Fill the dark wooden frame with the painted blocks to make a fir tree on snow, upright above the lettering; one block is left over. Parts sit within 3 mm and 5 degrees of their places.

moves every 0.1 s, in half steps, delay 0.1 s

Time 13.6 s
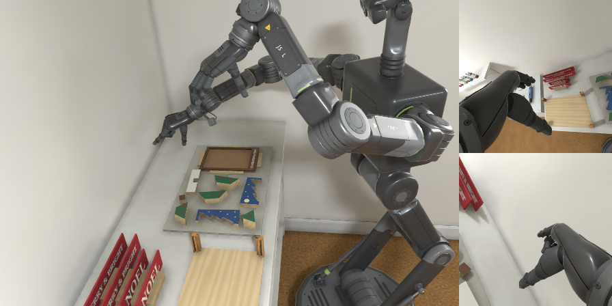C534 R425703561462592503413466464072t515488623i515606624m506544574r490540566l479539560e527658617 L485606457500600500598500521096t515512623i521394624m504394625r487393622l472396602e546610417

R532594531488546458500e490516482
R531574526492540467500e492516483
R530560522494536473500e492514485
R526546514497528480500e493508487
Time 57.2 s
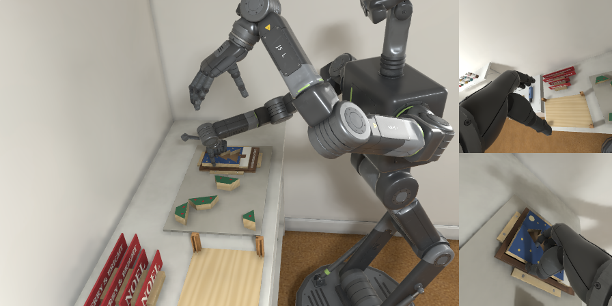C534 R461749596500600500518500598024t515520624i515573625m506545563r490542556l478542551e532694596 L485606457500600500598500521096t515512623i521394624m504394625r487393622l472396602e546610417

R503502497501500504500
R501504498500500500500
R501504496499500496500
R499502494499500496500
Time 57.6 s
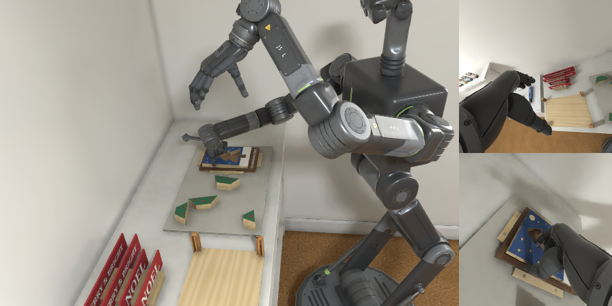C534 R461750596499600500518500598024t515520624i515573625m506545563r490542556l478542551e532694596 L485606457500600500598500521096t515512623i521394624m504394625r487393622l472396602e546610417

hold
R501498498500500498500
hold
R501498498
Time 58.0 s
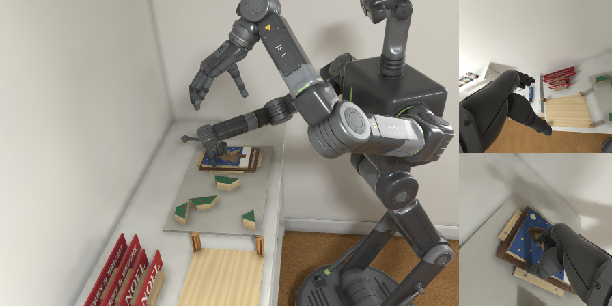C534 R461750595501600499519500598024t515520624i515574625m506545563r490542556l478542551e531694595 L485606457500600500598500521096t515512623i521394624m504394625r487393622l472396602e546610417

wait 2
Rt502515497i502485497r500501499
Rt501505499i501495499r500501500
Rt500499500i500501500r500499500
Rt500499500i500501500r500499500
Rt500498500i500501500
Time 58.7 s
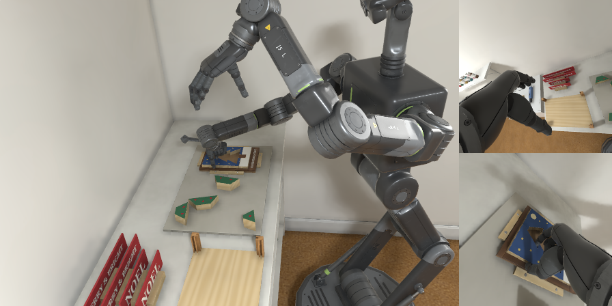C534 R461751595501600499518501598026t515519624i515576625m506545563r490542556l478542551e531694594 L485606457500600500598500521096t515512623i521394624m504394625r487393622l472396602e546610417

Rt500497500i500501500
Rt500496500i500503500
Ri500503500
hold
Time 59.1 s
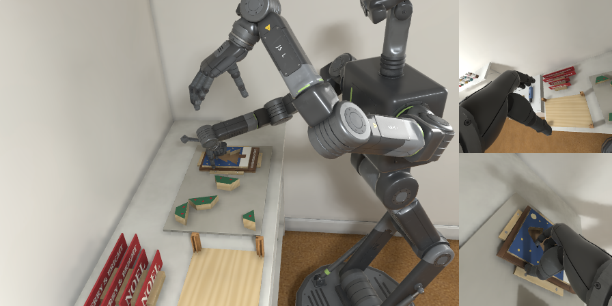C534 R461751595501600499518501598031t515515624i515579625m506545563r490542556l478542551e531694594 L485606457500600500598500521096t515512623i521394624m504394625r487393622l472396602e546610417

hold
R504494499500498500500t500497500i500502500m500499502r500500502l500499501
R503472493500488500500m500499506l500499504
R500452484500476500500i500502500r500499506l500499503
R499456469500456502500m500500506r500499504l501499505e508488533
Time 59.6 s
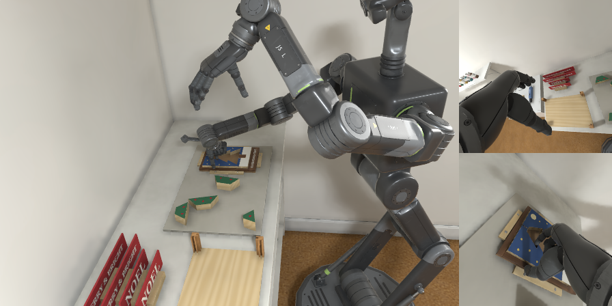C534 R461749595501600499515501599034t515513624i515581625m506544565r490541558l478541553e531694596 L485606457500600500598500521096t515512623i521394624m504394625r487393622l472396602e546610417

R496474458500436502500m500500506
R497486451500424500500r500500502l501499504
R496494450500422500500m500500503r500500502
R496498448500420500500r500500502
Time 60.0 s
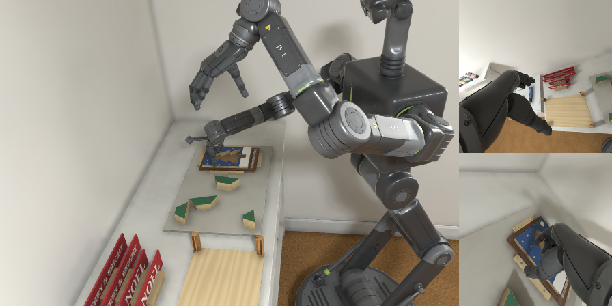C534 R460742587501600500473500596035t515512624i515582625m506543573r490540562l479539558e534692603 L485606457500600500598500521096t515512623i521394624m504394625r487393622l472396602e546610417

R495498446500418500500r500500502l500500501
R496496448498420500500r500500502e513480536
R496496448498420500500
R494496448499418502500
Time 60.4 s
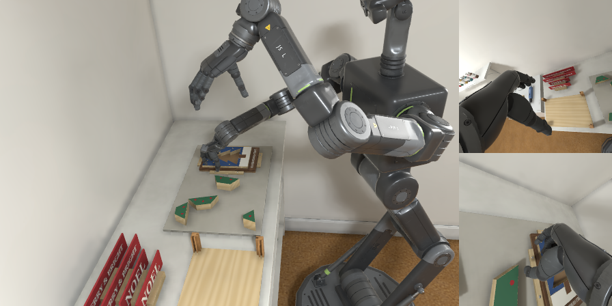C534 R458743576501600501424500566035t515512624i515582625m506544574r490540565l479539559e538690610 L485606457500600500598500521096t515512623i521394624m504394625r487393622l472396602e546610417

R496498448498418500500
R494496448498420500500
R494496448498420500500
R494496448498420500500
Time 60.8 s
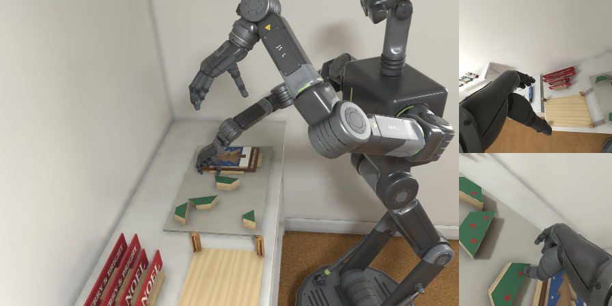C534 R456743565501600501401501512035t515512624i515582625m506544574r490540566l479539560e540686615 L485606457500600500598500521096t515512623i521394624m504394625r487393622l472396602e546610417

R494496448498420500500
R492496450498420500500
R492496448496418501500
R491494447496420501500
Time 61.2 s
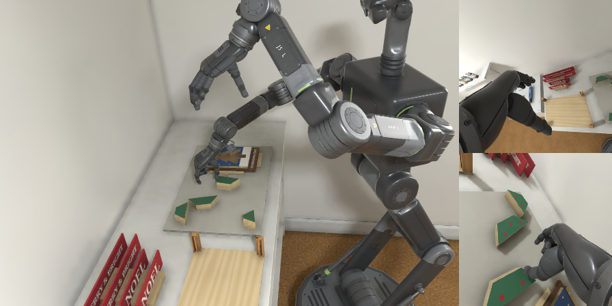C534 R455743555501600502411501455035t515512624i515582625m506544574r490540566l479539560e536682615 L485606457500600500598500521096t515512623i521394624m504394625r487393622l472396602e546610417

R491494447498420500500
R494496448498418500500
R494496448498418500500
R494496448500422502500
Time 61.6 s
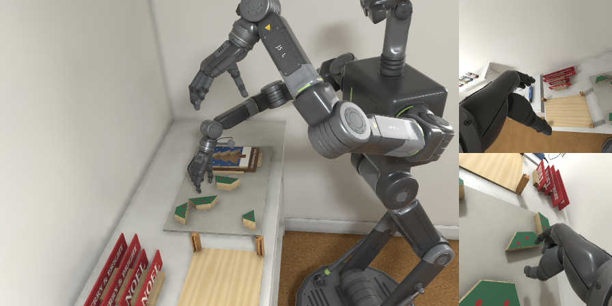C534 R453743544501600500451501413035t515512624i515582625m506544574r490540566l479539560e528682605 L485606457500600500598500521096t515512623i521394624m504394625r487393622l472396602e546610417

R495496452500426502500
R497496464500444500500
R501494477500464500500
R502496489500482502500
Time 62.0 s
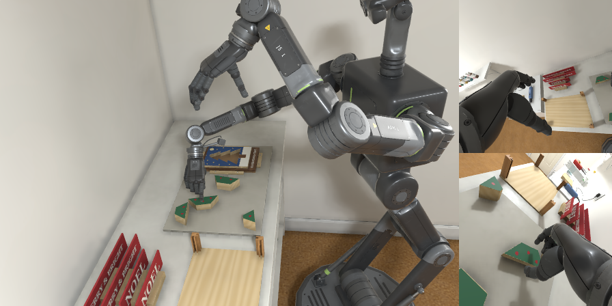C534 R451743534500600500500500400035t515512624i515582625m506544574r490540566l479539560e518680587 L484606457500600500598500521096t515512623i521394624m504394625r487393622l472396602e546610417

hold
hold
hold
hold
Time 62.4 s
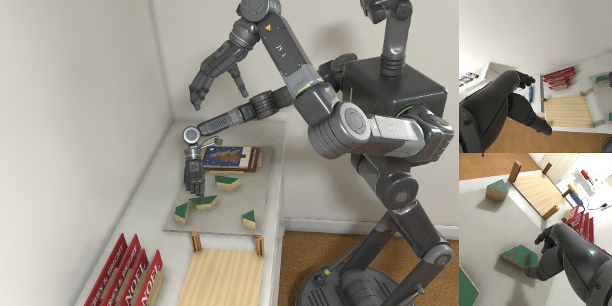C534 R451742533500600500508500400035t515512624i515582625m506544574r490540566l479539560e517680583 L485606457500600500598500521096t515512623i521394624m504394625r487393622l472396602e546610417

hold
R502512500
R502526500
R502530500
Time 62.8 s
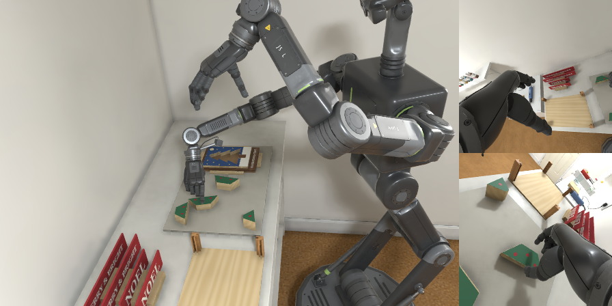C534 R451744533500600500508500400035t515512624i515582625m506544574r490540566l479539560e517680582 L485606457500600500598500521096t515512623i521394624m504394625r487393622l472396602e546610417

R502526500
R502520500500500500500
R502516500
R502506500
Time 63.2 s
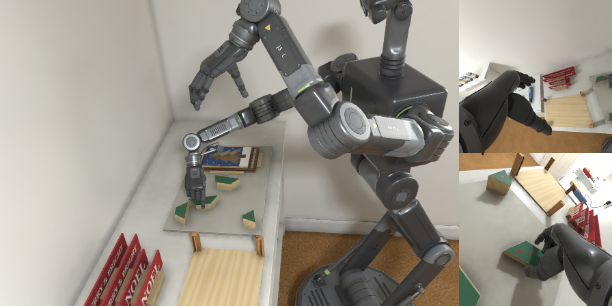C534 R451750533500600500508500400035t515512624i515582625m506544574r490540566l479539560e517681578 L485606457500600500598500521096t515512623i521394624m504394625r487393622l472396602e546610417

hold
hold
Rt500503500i500497500
Rt500508500i500492500
Rt500501500i500498500
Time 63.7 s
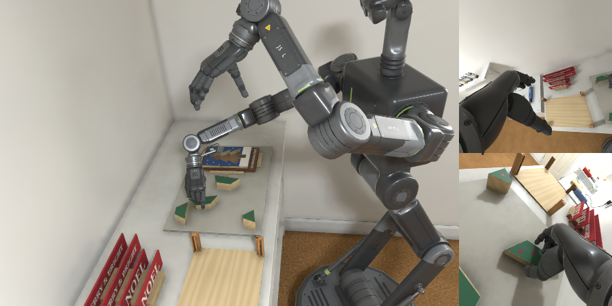C534 R451751533500600500508500400035t515512624i515581625m506544574r490540566l479539560e516682577 L485606457500600500598500521096t515512623i521394624m504394625r487393622l472396602e546610417

Rt500506500i500495500m500500499r500500499l500500499
Rt500501500i500498500m500500501r500500501l501500500
Rt500504500i500495500r500500501
Rt500501500i500499500m500500501
Rt500505499i500495499m500500499r500500499l500500499
Rt501509498i501490498m500500497r500500497l500500497
Rt501510498
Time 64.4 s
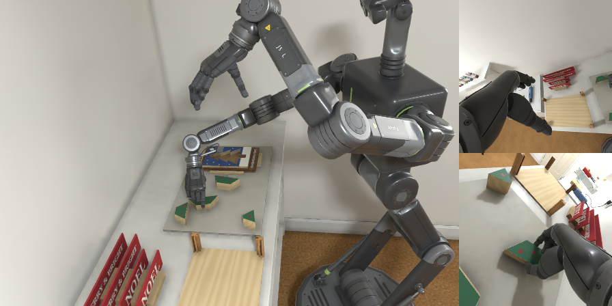C534 R451751533500600500508500400025t515518624i515574625m506543574r490540566l479539559e516682577 L485606457500600500598500521096t515512623i521394624m504394625r487393622l472396602e546610417

Rt501510499i501490499m500500497r500500497l501500497
Rm500500497r500500497
Rm500500497r500500497l500500498
Rm500500497r500500497l500500498
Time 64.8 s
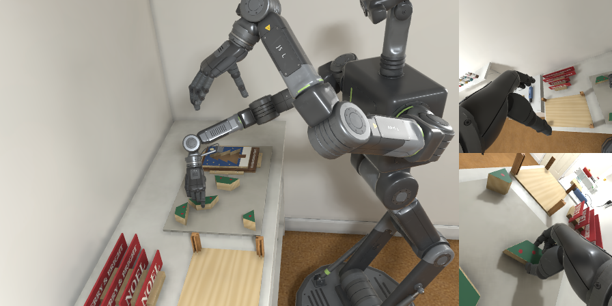C534 R451751533500600500508500400025t515519624i515573626m506544570r490540562l479539556e516682577 L485606457500600500598500521096t515512623i521394624m504394625r487393622l472396602e546610417

hold
R502492501500502500500m500500497r500501497l500501498
R508464515500510500500
R514436532500522498500t500510498i501490498m500500497l500501498e518488592
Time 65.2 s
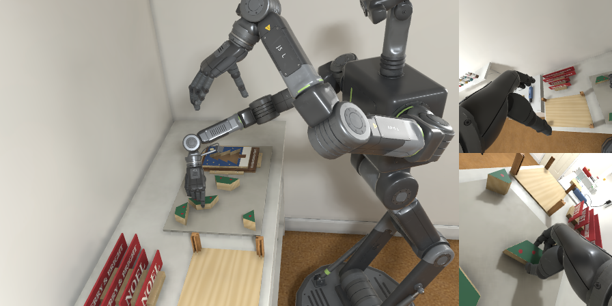C534 R451748534500600500505500400024t515519624i515574626m506544566r490541558l479540553e517682582 L484606457500600500598500521096t515512623i521394624m504394625r487393622l472396602e546610417

R525432560499542496500m500500497r500501498
R536444582499558496500
R542464599499570496500
R543482601497572495500m500502499r499502499l500501499
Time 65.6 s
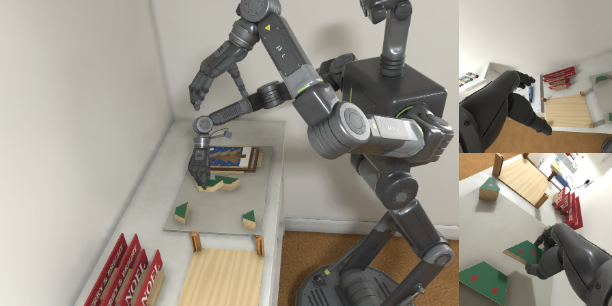C534 R456738547502600500473500404025t515519624i515573625m506544563r490541556l479541551e525679603 L485606457500600500598500521096t515512623i521394624m504394625r487393622l472396602e546610417

R543494605496576493500
R543496603497576495500
R543498603495576497500
R543498605495576497500
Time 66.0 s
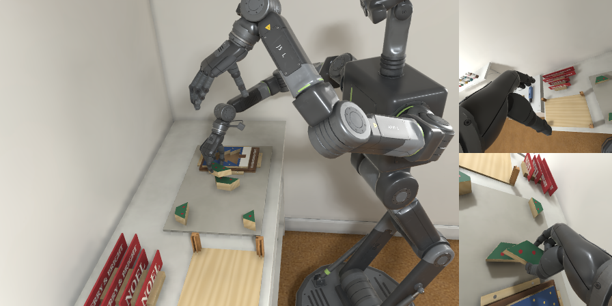C534 R465737569504600496427500432025t515519624i515573625m506545562r490543556l478542551e543673626 L485606457500600500598500521096t515512623i521394624m504394625r487393622l472396602e546610417

R544498607495576495500
R543498603495576497500
R543506601494576499500
R540514591494570499500
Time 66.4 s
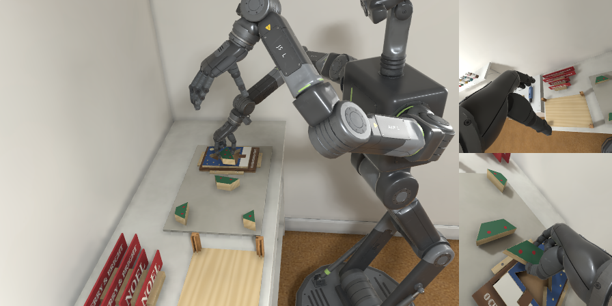C534 R474737592502600491402500480025t515519624i515573625m506546562r490543556l478542551e558661638 L485606457500600500598500521096t515512623i521394624m504394625r487393622l472396602e546610417

R532520573496554499500
R519520547498536500500
R510512524500520500500
hold
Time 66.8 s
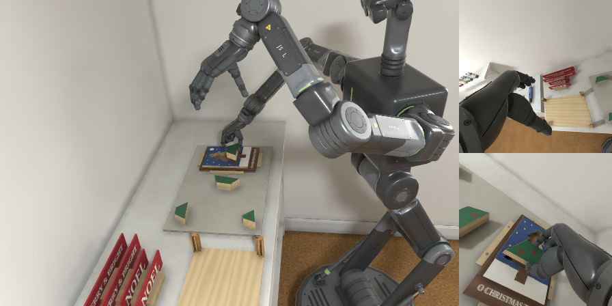C534 R480742605497599488401499515025t515519624i515573625m506546562r490543556l478542551e565654642 L485606457500600500598500521096t515512623i521394624m504394625r487393622l472396602e546610417

R502498500
hold
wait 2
R502502500
R502508500498500500500
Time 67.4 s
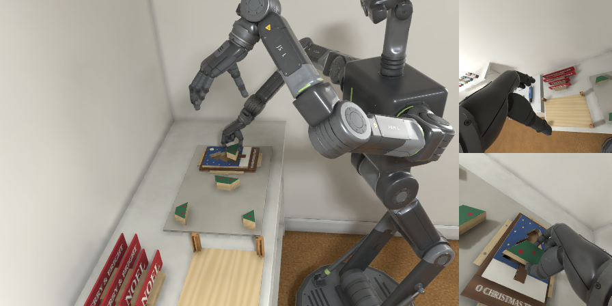C534 R480742606498599488401500516025t515519624i515573625m506546562r490543556l478542551e565654642 L485606457500600500598500521096t515512623i521394624m504394625r487393622l472396602e546610417

R502514500
R502514500
R504508501
R505502505
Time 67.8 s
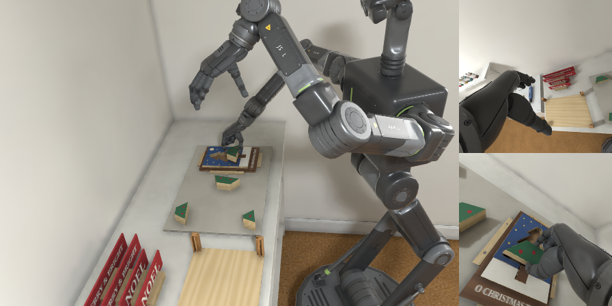C534 R480745606498599487401500516025t515519624i515573625m506546562r490543556l478542551e564656641 L485606457500600500598500521096t515512623i521394624m504394625r487393622l472396602e546610417

R506498507
R506498507502502500500
R502500501506502499500
R501502494512500497500
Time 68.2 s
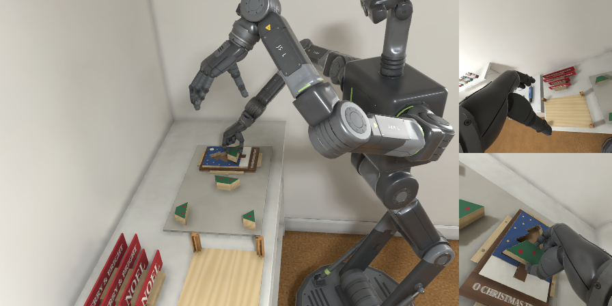C534 R481745607498599488401500517025t515519624i515573625m506546562r490543556l478542551e564656641 L485606457500600500598500521096t515512623i521394624m504394625r487393622l472396602e546610417

R502506489516498498500
R502508489514500499500
R500508492510500500500
R501506494506500499500
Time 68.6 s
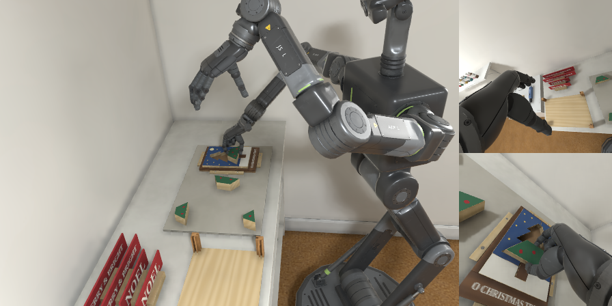C534 R481747606499600497401500516025t515519624i515573625m506546562r490543556l478542551e563659640 L485606457500600500598500521096t515512623i521394624m504394625r487393622l472396602e546610417

R501502498
hold
R502498500
hold
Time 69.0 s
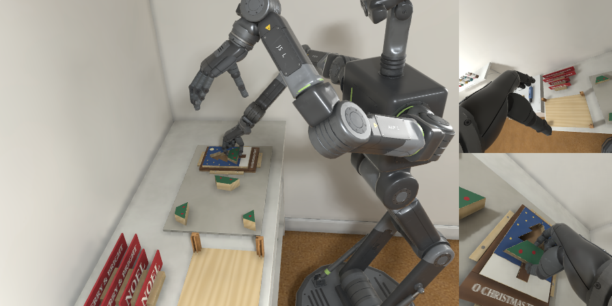C534 R481748606500600499401500516025t515519624i515573625m506546562r490543556l478542551e563661640 L485606457500600500598500521096t515512623i521394624m504394625r487393622l472396602e546610417

Rt501507499i501493499
Rt500503500i500498500
Rt500499500i500501500
Rt500499500i500501500
Rt500498500i500502500
Rt500498500i500502500
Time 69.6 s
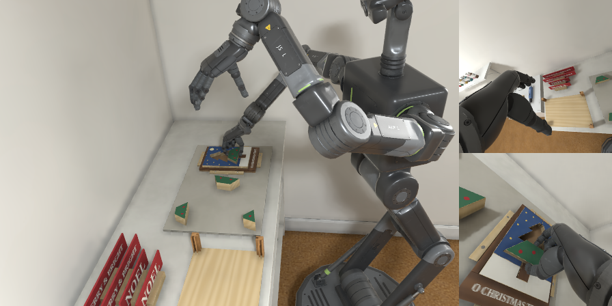C534 R481749606500600499401500516028t515517624i515575626m506546562r490543556l478542551e563661640 L485606457500600500598500521096t515512623i521394624m504394625r487393622l472396602e546610417

Rt500497500i500503500
Rt500499500m500499504r500499502l500499501
Rm500498507r500498506l501498505
Rm500498507r500499504l500499504
R501494496t500498500i500502500m500499507r500497504l501499506
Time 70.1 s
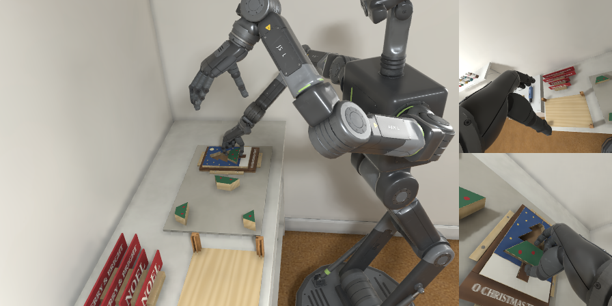C534 R481748606500600499401500516031t515515624i515578626m506544568r490541560l478540554e563661640 L485606457500600500598500521096t515512623i521394624m504394625r487393622l472396602e546610417

R494472483r500498504
R483452465500498500500m500500503l501499504
R466454436l500500502e472520484
R454472410500496500500r500500502
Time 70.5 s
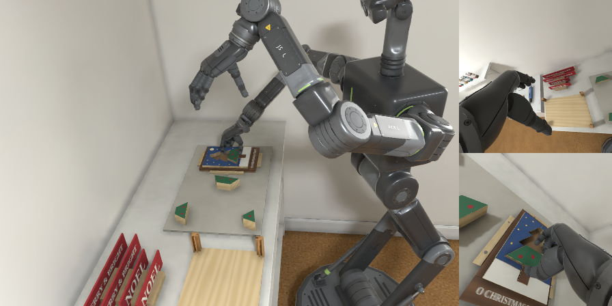C534 R479744603500600499401500516033t515514624i515580626m506543573r490539564l479539558e562660640 L485606458500600500598500521096t515512623i521394624m504394625r487393622l472396602e546610417

R444486394500494502500r500501501
R443496388r500501501
R443498388502496500500r500501501
R442496386502496500500m500500501
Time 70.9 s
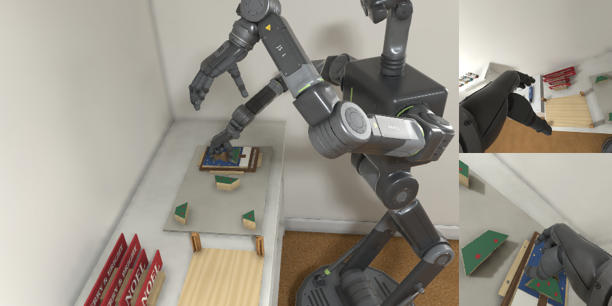C534 R467740582500600499401500513033t515513624i515580626m506543574r490540565l478539560e550673630 L485606457500600500598500521096t515512623i521394624m504394625r487393622l472396602e546610417

R443496388500494502500
R443496388500494502500
R443498390e434524403
R443496388500496502500
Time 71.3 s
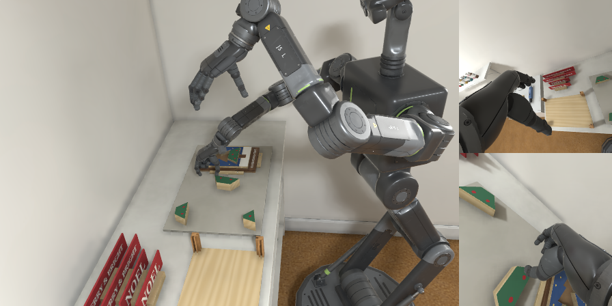C534 R452740556500600500400501509033t515513624i515580626m506543574r490540566l478539560e532686607 L485606457500600500598500521096t515512623i521394624m504394625r487393622l472396602e546610417

R441496389500496502500
R443496388500496500500
R443496392500496500500
R449496399500496502500
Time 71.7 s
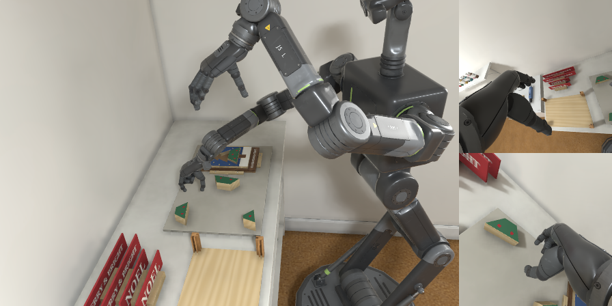C534 R441740536501600500400501506033t515513624i515580626m506543574r490540566l478539560e523687589 L485606457500600500598500521096t515512623i521394624m504394625r487393622l472396602e546610417

R461498423500496502500
R477498454
R489498480
R499498496499500502500
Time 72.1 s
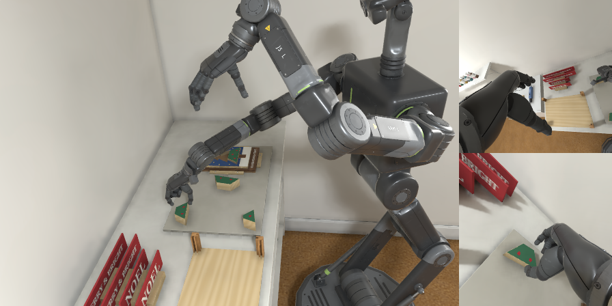C534 R432740519501600500400501504033t515513624i515580626m506543574r490540566l478539560e517684570 L485606457500600500598500521096t515512623i521394624m504394625r487393622l472396602e546610417

hold
hold
hold
R502498500
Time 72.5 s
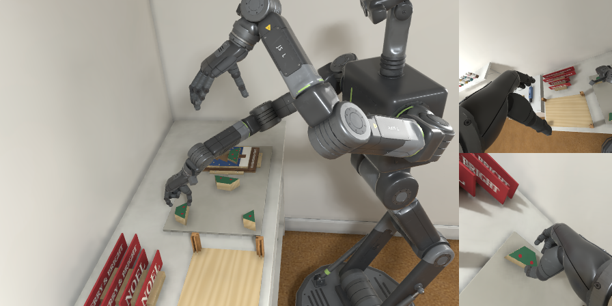C534 R431740519500600500400500504033t515513624i515580626m506543574r490540566l478539560e517684569 L485606457500600500598500521096t515512623i521394624m504394625r487393622l472396602e546610417

R502506501
R500518502
R501526504
R502528501
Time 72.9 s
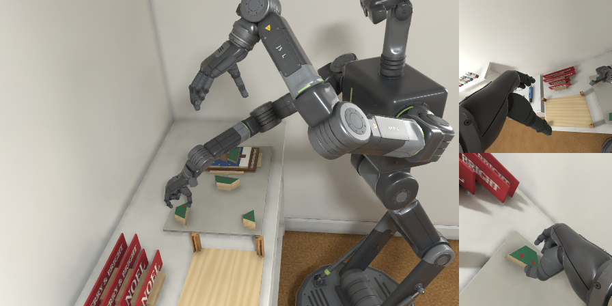C534 R431743519500600500400500504033t515513624i515580626m506543574r490540566l478539560e517685569 L485606457500600500598500521096t515512623i521394624m504394625r487393622l472396602e546610417

R502524500
R502518500
R502510501
R502504501
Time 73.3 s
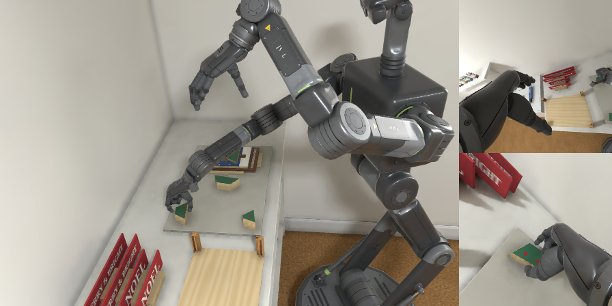C534 R431748519500600500400500504033t515513624i515580626m506543574r490540566l478539560e518686567 L485606457500600500598500521096t515512623i521394624m504394625r487393622l472396602e546610417

hold
hold
Rt500506500i500494500
Rt500511500i500489500
Rt501504500i501496500m500500499
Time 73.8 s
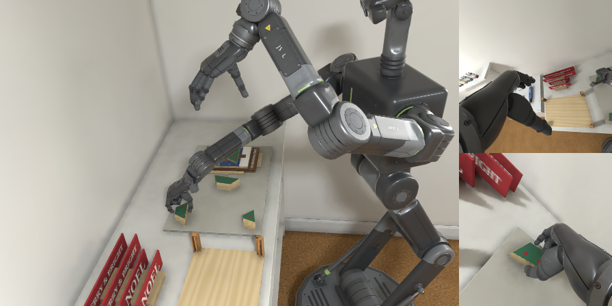C534 R431749519500600500400500504032t515514624i515579626m506543574r490540566l478539560e518686566 L485606457500600500598500521096t515512623i521394624m504394625r487393622l472396602e546610417

Rt501508499i501493499m500500497r500500498l501500498
Rt501510498i501491498r500500497
Rm500500497r500500497l501500497
Rt500510498i501489498m500500497r500500497
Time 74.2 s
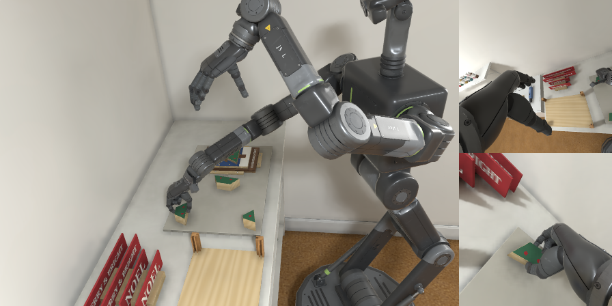C534 R431749519500600500400500504023t515520624i515573625m506543572r490540564l479539558e518686566 L485606457500600500598500521096t515512623i521394624m504394625r487393622l472396602e546610417

Rm500500497r500500497l501500498
Rm500500497r500500497l500500498
Rm500500497r500500497l500500498
hold
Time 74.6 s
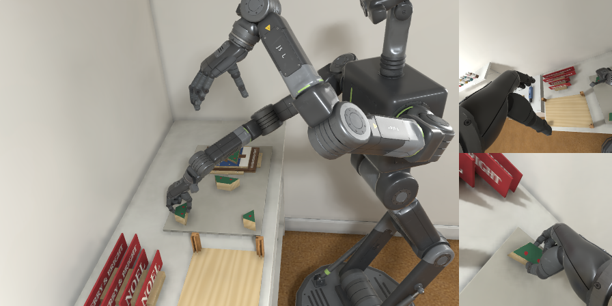C534 R431749519500600500400500504022t515521624i515573625m506543568r490540561l479539555e518686566 L485606457500600500598500521096t515512623i521394624m504394625r487393622l472396602e546610417

Rm500500497r500501497l500501498
hold
R502498501
Rm500501498r500501499l500501498
hold
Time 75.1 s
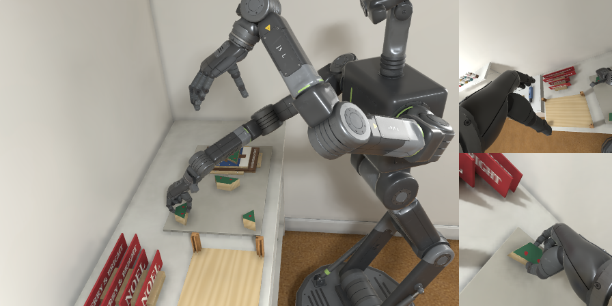C534 R431749519500600500400500504022t515521624i515573625m507543564r490541557l478540552e518686567 L485606457500600500598500521096t515512623i521394624m504394625r487393622l472396602e546610417

R502496501
Rm500501499r499501499l500501500
R503492503
R508464517500502500500e495490530
R517436535502502500500e495484559
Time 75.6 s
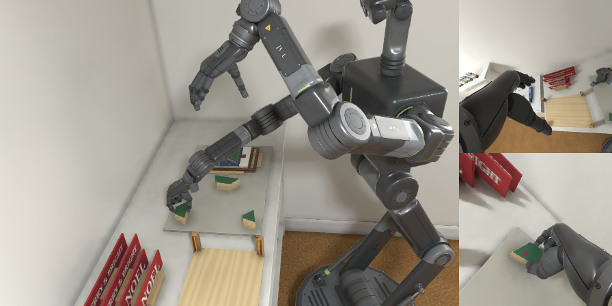C534 R431748520500600500400500504023t515521624i515573625m506545562r490542556l478542551e518686567 L485606457500600500598500521096t515512623i521394624m504394625r487393622l472396602e546610417

R529432563502502501500e506488587
R540448589502504500500e518494603
R546472608504504499500e530498608
R548488614503504497500e539498604
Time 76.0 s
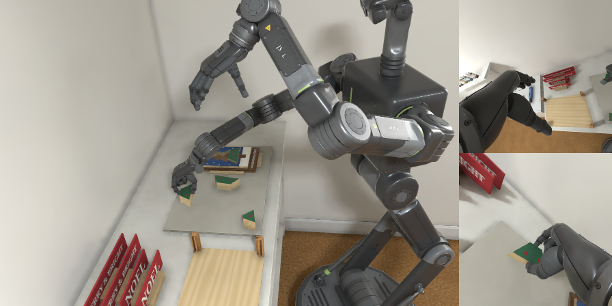C534 R438736534500600502400500506023t515521624i515573625m506545562r489542556l478542551e520684584 L485606457500600500598500521096t515512623i521394624m504394625r487393622l472396602e546610417

R547496612503504497500e544492598
R547498612504504499500e547486596
R549498610504504499500
R549496610504504499500
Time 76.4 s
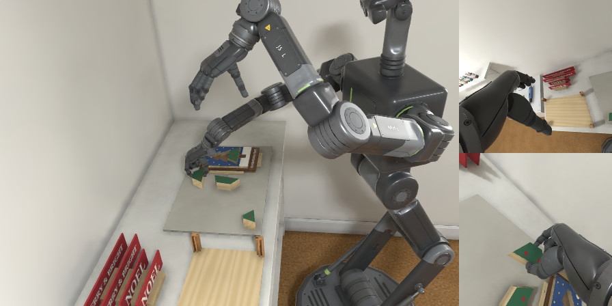C534 R448736558500600504400500509023t515521624i515573625m506545562r489542556l478542551e529683606 L485606457500600500598500521096t515512623i521394624m504394625r487393622l472396602e546610417

R549496612504504499500
R549498610504504499500
R547496612502504500500
R547498610501504498500
